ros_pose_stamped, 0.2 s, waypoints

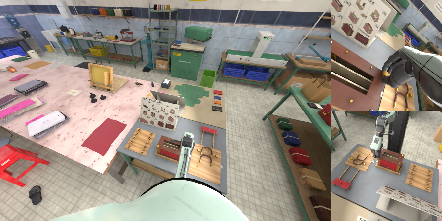R 584 64 157, 0 1 -100, 100 3 0, 16, tips 19 39 149, 31 73 150, 8 74 149, -13 51 68. Base. Head 23 46. Camera 104 32 1011, 64 27 -72, 39 -92 0
pose: {position: {x: 0.5837, y: 0.0643, z: 0.1571}, orientation: {x: -0.697, y: -0.717, z: -0.003, w: 0.001}}
gripper: {position: 0.0159}
thumb: {thumb_x: 0.0192, thumb_y: 0.0387, thumb_z: 0.1485}
index: {index_x: 0.0313, index_y: 0.0734, index_z: 0.1502}
middle: {middle_x: 0.0083, middle_y: 0.0741, middle_z: 0.1493}
ring: {ring_x: -0.0134, ring_y: 0.0514, ring_z: 0.0679}
base: {forward: 0.0000, left: 0.0000, turn_left: 0.000}
head: {pan: 0.401, tilt: 0.798}

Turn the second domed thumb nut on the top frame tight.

pose: {position: {x: 0.5837, y: 0.0643, z: 0.1571}, orientation: {x: -0.849, y: -0.529, z: -0.002, w: -0.001}}
gripper: {position: 0.0016}
thumb: {thumb_x: 0.0206, thumb_y: 0.0508, thumb_z: 0.1452}
index: {index_x: 0.0298, index_y: 0.0666, index_z: 0.1480}
middle: {middle_x: 0.0080, middle_y: 0.0692, middle_z: 0.1472}
ring: {ring_x: -0.0134, ring_y: 0.0523, ring_z: 0.0676}
base: {forward: -0.0009, left: 0.0000, turn_left: 0.000}
head: {pan: 0.392, tilt: 0.798}
